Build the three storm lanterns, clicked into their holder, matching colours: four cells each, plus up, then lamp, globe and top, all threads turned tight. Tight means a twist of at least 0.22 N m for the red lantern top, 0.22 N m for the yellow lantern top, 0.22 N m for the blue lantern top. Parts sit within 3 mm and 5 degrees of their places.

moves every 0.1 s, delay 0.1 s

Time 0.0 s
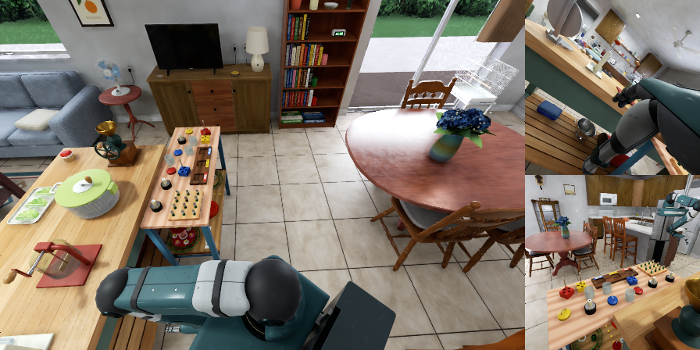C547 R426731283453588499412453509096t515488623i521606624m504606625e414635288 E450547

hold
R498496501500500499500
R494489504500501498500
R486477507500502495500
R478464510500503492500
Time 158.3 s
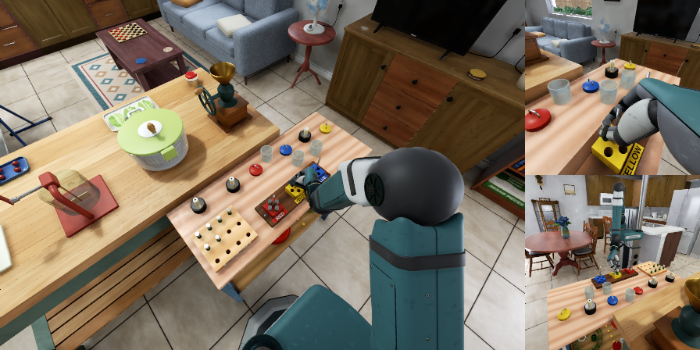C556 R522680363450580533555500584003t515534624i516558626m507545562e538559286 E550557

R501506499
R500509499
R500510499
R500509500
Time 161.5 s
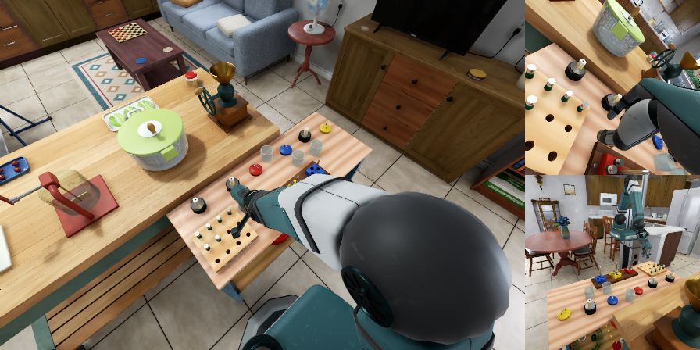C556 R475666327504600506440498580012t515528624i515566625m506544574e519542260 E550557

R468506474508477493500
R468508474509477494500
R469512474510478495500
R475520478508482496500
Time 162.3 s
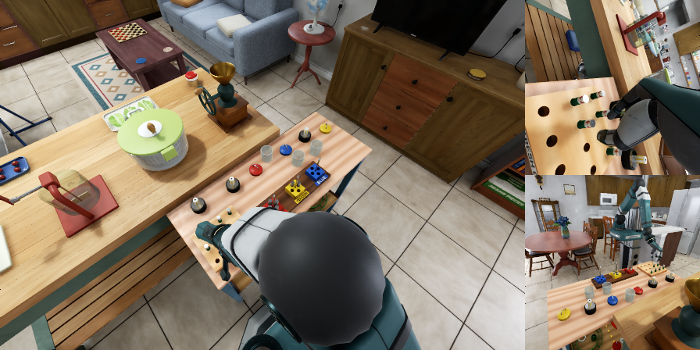C556 R454680310510594533407498535012t515528624i515566625m506544574e503550260 E550557

R499515498
R499508499
R500503500
hold
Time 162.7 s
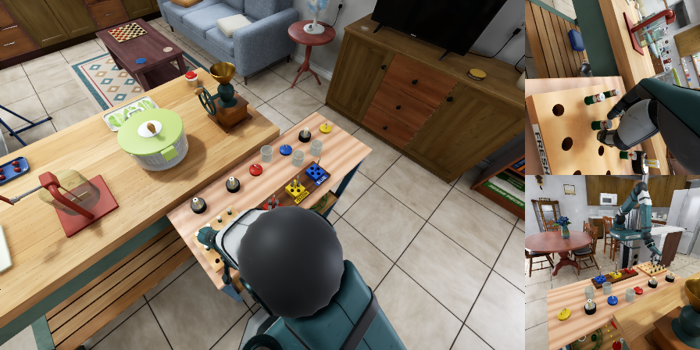C556 R454687309510594533406497535012t515528624i515566625m506544574e499555264 E550557

hold
hold
Rt500506500i500496500
hold
Ri500496500
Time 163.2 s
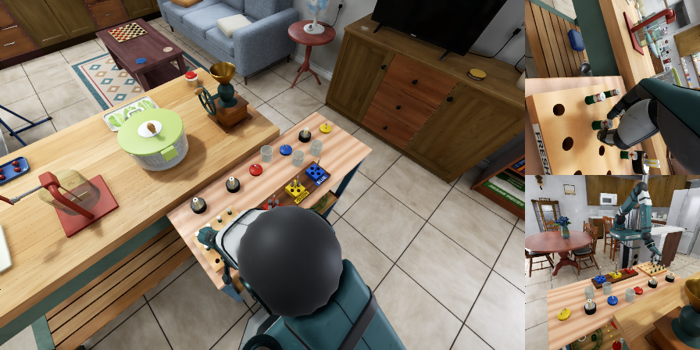C556 R454687309510594533406497535009t515530625i515564625m506544574e499555264 E550557

Rt500505500i500495500
Rt500505500
Rt500503500
Rt501503499i501496499m500500499
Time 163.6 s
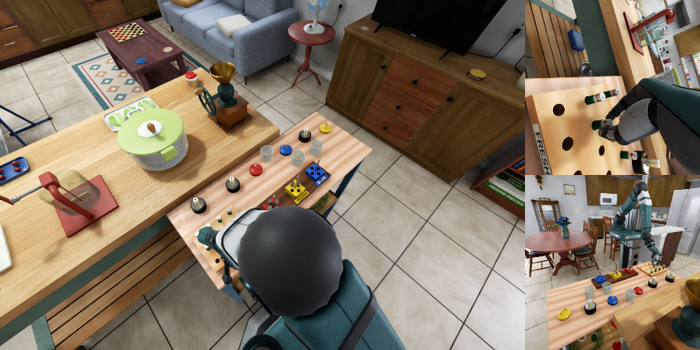C556 R454687309510594533406497535003t515535625i515561626m506544574e499555264 E550557

Rt501507497i501492497m500500497
R500499500t501510496i502490496
R500493499m500500497
R500485499t501511497i502491497m500500497
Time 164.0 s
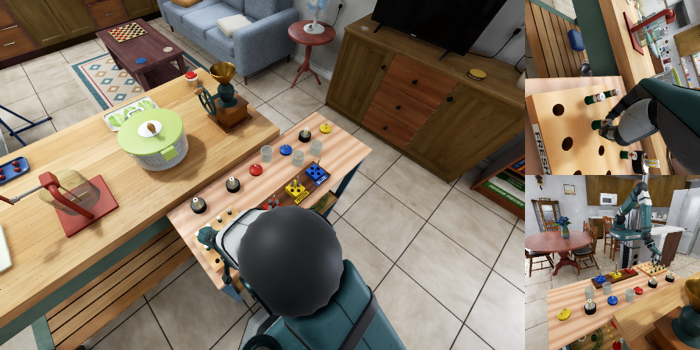C556 R454687309510594533406497535001t515535624i516559625m506544572e499555264 E550557

R502475501m500500497
R505469506500502500500m500500497
R513469516500505500500
R522473527500508499500m500500497
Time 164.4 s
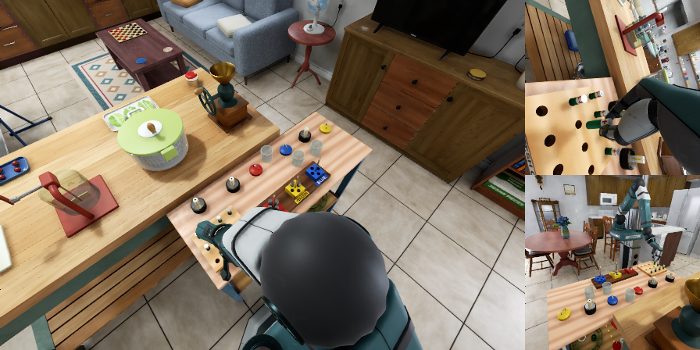C556 R455676311510594533407497537001t515536624i517559625m506544568e505548259 E550557

R530480536500510499500
R535487542500512500500m500500497
R540492544500513500500
R544495544500513500500m500501497
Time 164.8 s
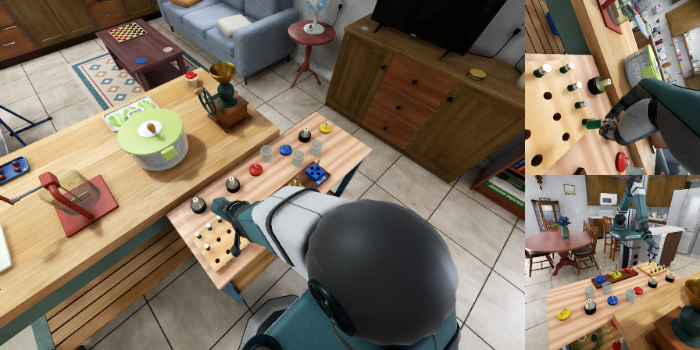C556 R471668329516594530415497553001t515536624i517559625m506544565e516544261 E550557

R547496540500513500500
R551496536500512499500
R554495532501512499500
R556495528501513500500
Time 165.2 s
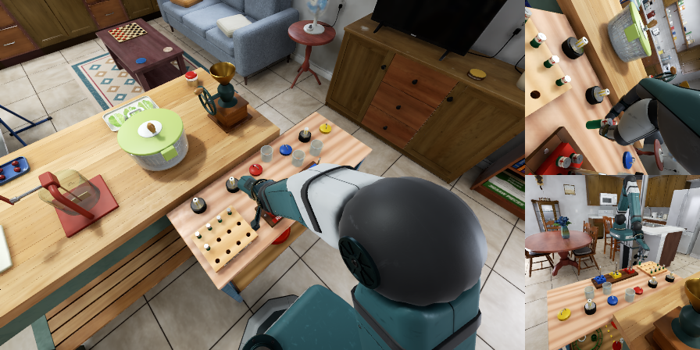C556 R491666345522594527427498568002t515536624i517559625m506545563e524544267 E550557

R556497524500513500500
R556500521500512499500
R549507518501510499500
R540513514501508500500
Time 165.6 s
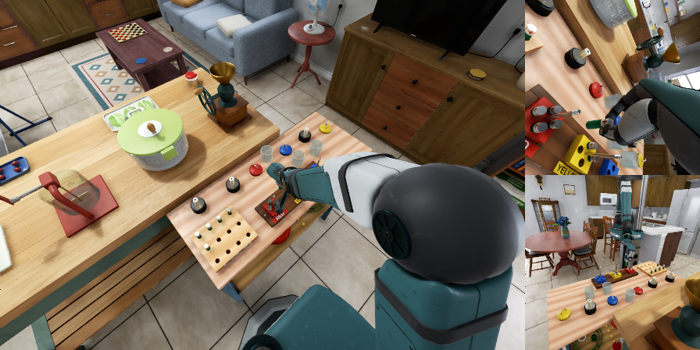C556 R511666353526594523439498579002t515536624i517559625m506545563e530544269 E550557

R526515508500505500500
R513514504
R505509501500501500500
hold
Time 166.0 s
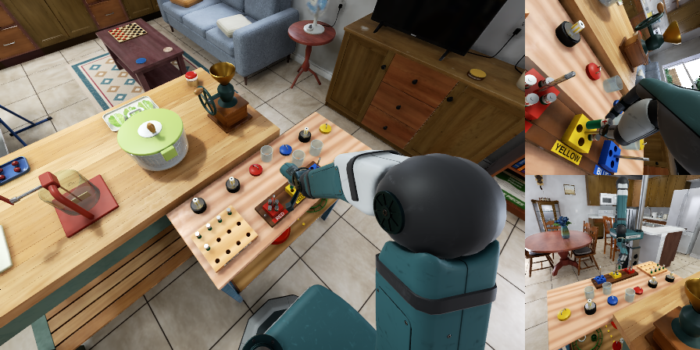C556 R520672356527594521444498583002t515536624i517559625m506545563e534548275 E550557

hold
Rt502510497
R501500500
R501505501501500500500
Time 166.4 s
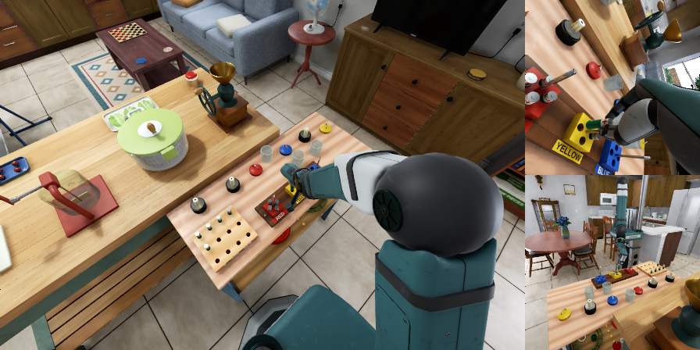C556 R521672356527594521444498583002t515536624i517559625m506545563e534549275 E550557

R502510501
R502512501
R502511501
R502508501
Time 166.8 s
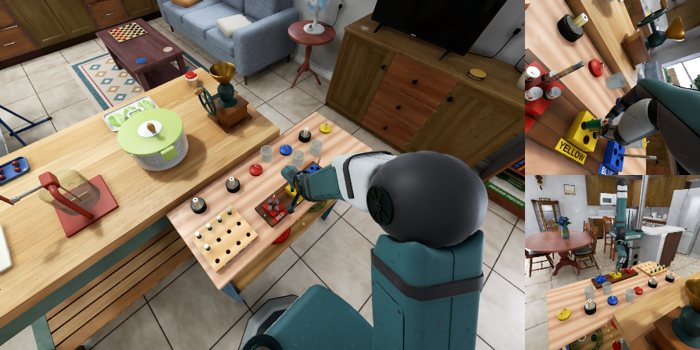C556 R521676357527594522445497583002t516536624i517559625m506545563e534551278 E550557

R501504500
R500504500500500500500
R500505499
R500504500
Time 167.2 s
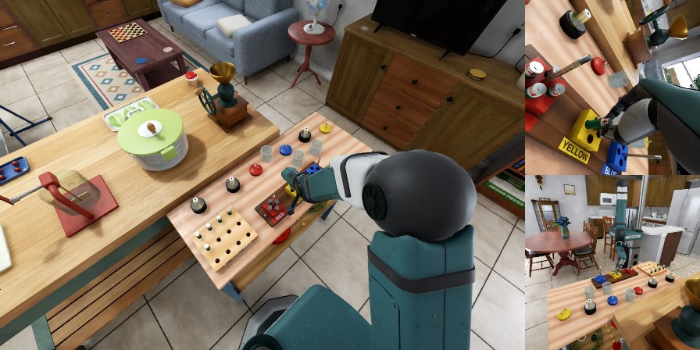C556 R522679357527594522445497583002t516536624i517559625m506545563e534553280 E550557

R500501500
hold
hold
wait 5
R499503500
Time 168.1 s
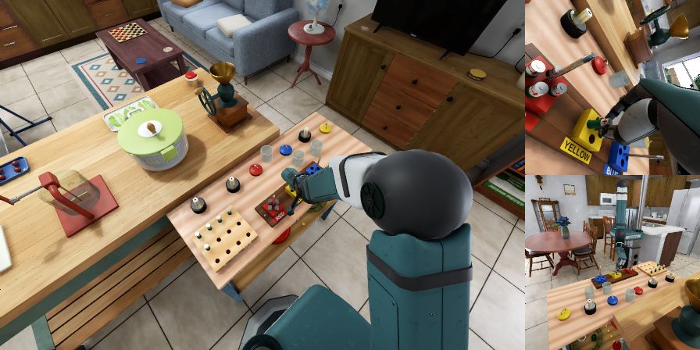C556 R522679357527594522445497583002t516536624i517559625m506545563e534553280 E550557

R499506500
R499508500
R499510499
R499510499t503511496
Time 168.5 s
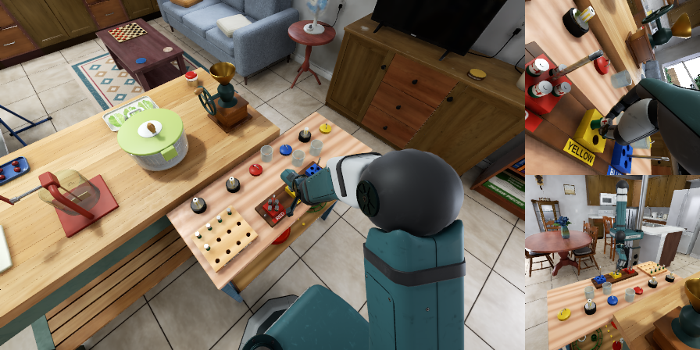C556 R521682357527594522444497583002t516536624i517559625m506545563e533555281 E550557

R499507500t502508498i500493498
R499504500t500503499i500498499
R499502499t499499500i500501500
Rt500497500i501503500
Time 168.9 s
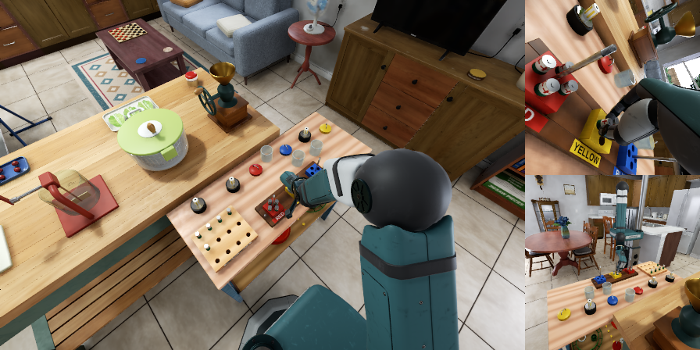C556 R521685357527594522444497583003t516535624i516560625m506545563e533557283 E550557

R500499500t500497500i500503500
R500493500
R500485500500500500500t500497500i499500500m500499503
R499475499i499500500m500497504
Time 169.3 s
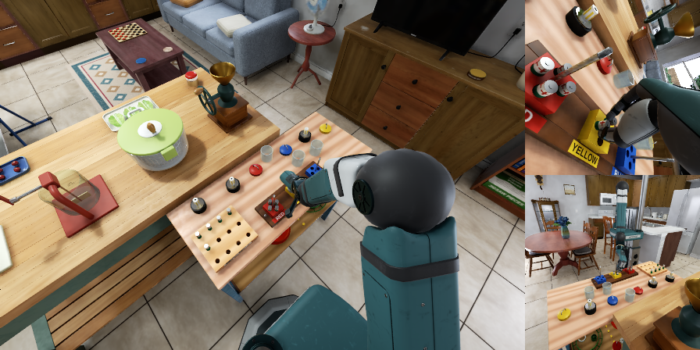C556 R521683357527594522444497583007t515532624i516563625m506545563e533556283 E550557

R497466497500500501500m500499505
R490462493498502503500
R482462487496504506500t500498500i500502500m500501507
R472469480494505509500m500500506
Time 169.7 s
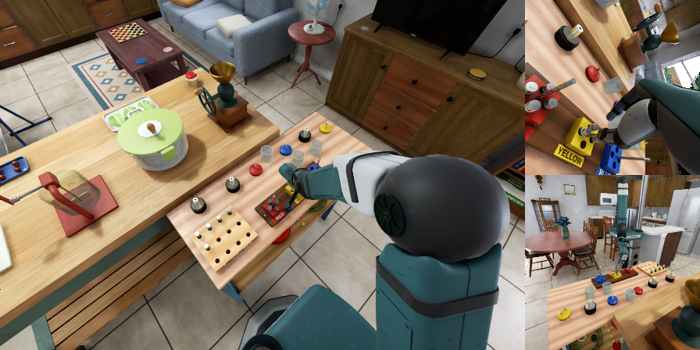C556 R517668355524595519446497584009t515530624i516564625m506543568e533548274 E550557

R464479474493507511500t500498500m500500505
R458489470493508513500
R454496467493509514500
R452498466493509515500
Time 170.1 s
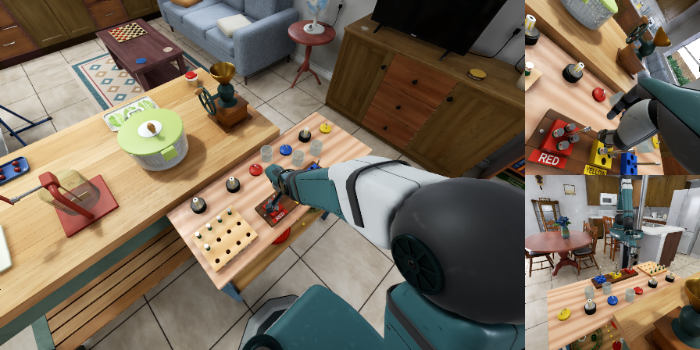C556 R501661343508599508456496590012t515528624i516565625m506543574e531540263 E550557

R451499466493508515500
R451500465494508515500
R452499465494507515500
R452499464495507516500
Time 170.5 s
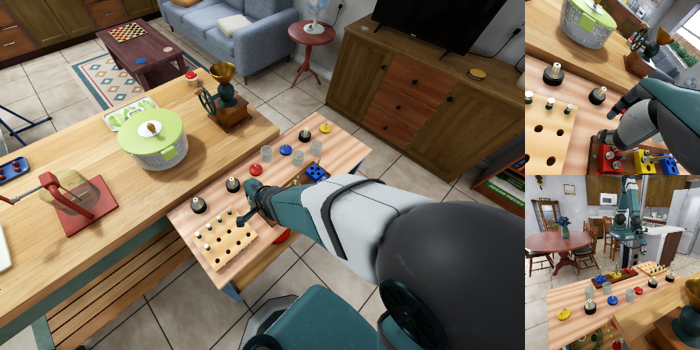C556 R480660327487599499468497595012t515528624i516565625m506543574e525538257 E550557

R452501464495507517500
R452504465495506518500
R455509466496505518500
R462518471497504516500
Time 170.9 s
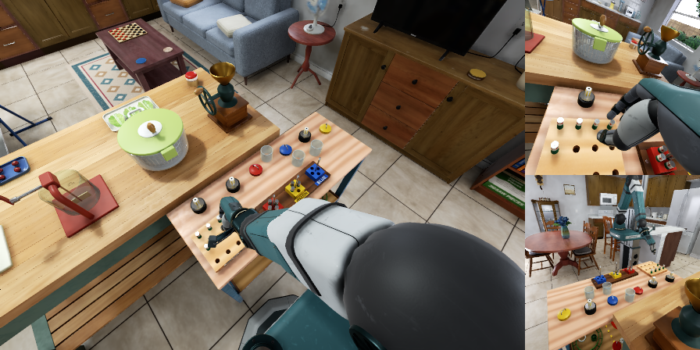C556 R459661312462592494478497598012t515528624i516565625m506543574e518539253 E550557

R469528476497503514500
R478537483498502510500
R486541489499501506500
R493537494
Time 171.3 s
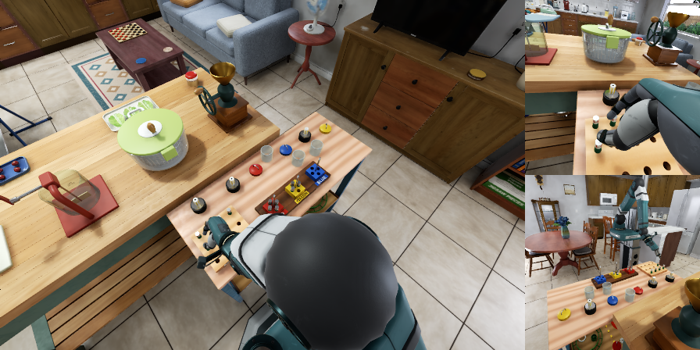C556 R448674303446584492482498598012t515528624i516565625m506543574e506547259 E550557

R498530497500500502500
R500522499
R500515500
R500508500
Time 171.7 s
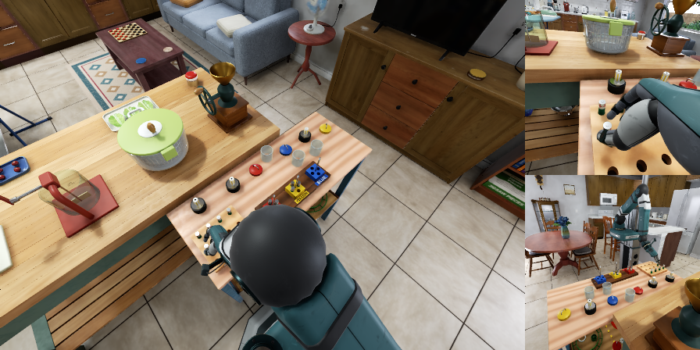C556 R446686302444582492483497598012t515528624i516565625m506543574e497558266 E550557

hold
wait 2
R501500500
Rt500506500i500496500
hold
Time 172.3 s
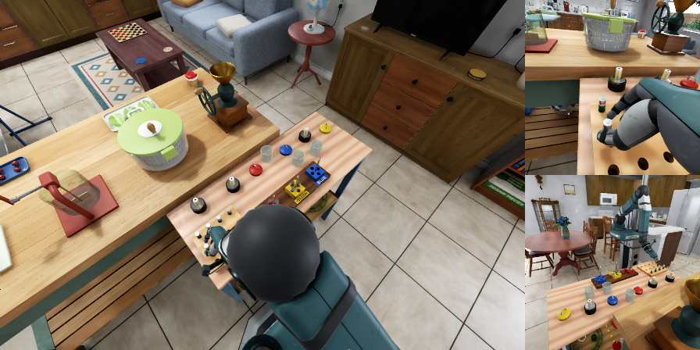C556 R446687302444583493483497598012t515528624i516565625m506543574e496560267 E550557

Ri500496500
Rt500505500i500496500
Rt500504500i500496500
Rt500500499i500497500
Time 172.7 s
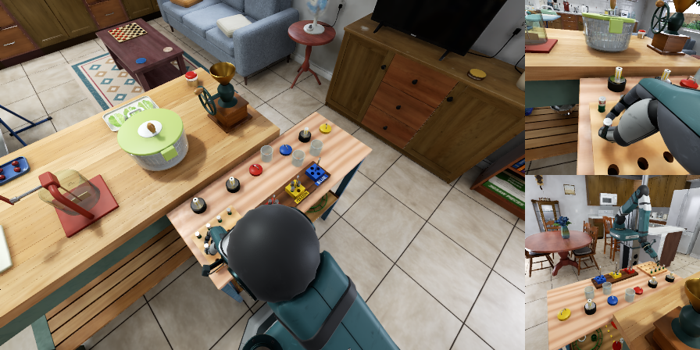C556 R446687302444583493483497598003t515534625i516561626m506543574e496560267 E550557

Rt500503499i500496499
Rt501508497i501493497m500500497
R500499500t501511497i502491497
R501493500m500500497
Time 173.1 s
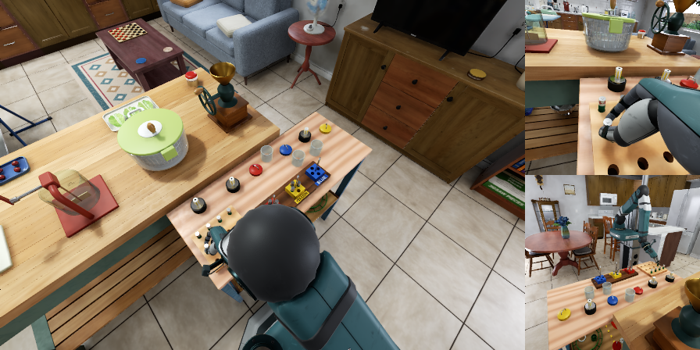C556 R446687302444583493483497598002t515535624i516559625m506544572e496560267 E550557

R501485500i501491497m500500497
R501474500500500500500m500500497
R502466501m500500497
R507462504500502500500
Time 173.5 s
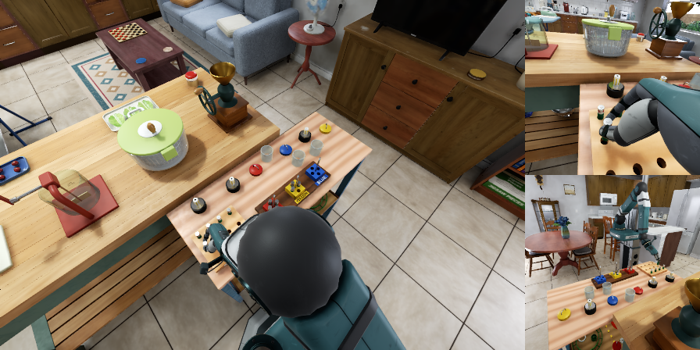C556 R447679302444583493483497599001t515535624i516559625m506544569e499555264 E550557

R515463508500504500500m500500497
R526470516500507500500
R536479523500510500500
R543485528500512499500m500500497
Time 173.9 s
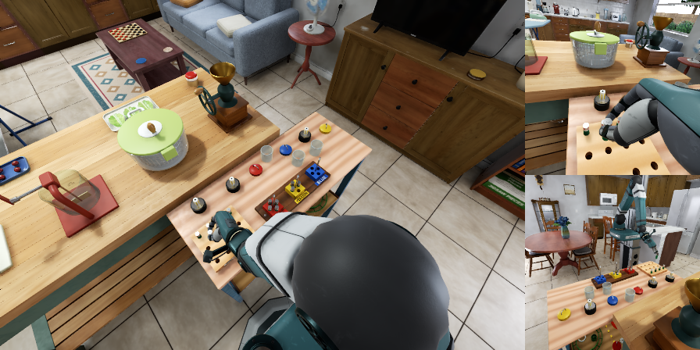C556 R455665308443582497491497600001t515535624i516559625m506544566e511543257 E550557

R548487530500513499500
R550488531500514500500
R551488532500514500500m500501499
R551488532500514499500
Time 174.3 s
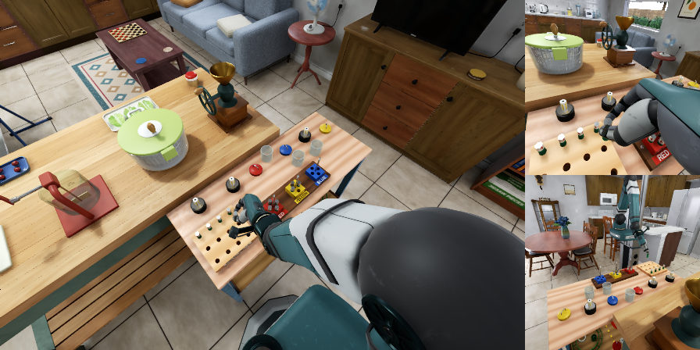C556 R475659321444582508510498599001t515535624i516559625m506544563e522539256 E550557

R551489532500514499500
R552488532501514500500
R552488532501513500500
R552488532500513499500
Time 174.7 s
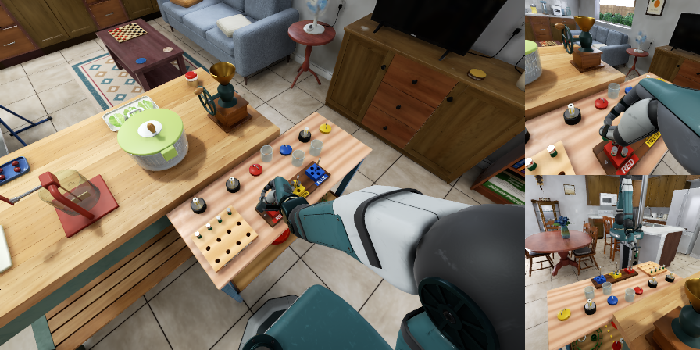C556 R496654335447582519530498595002t515535624i516559625m506545563e531537256 E550557

R552488533500513499500
R551489532500512500500
R548491530500511500500
R540500525501509500500
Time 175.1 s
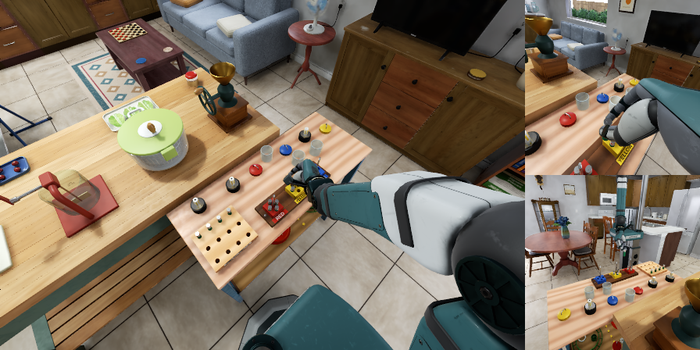C556 R517649349451583528547498588002t515535624i516559625m506545563e538536256 E550557

R531511518501506499500
R520524511500504499500
R511534506
R506539503
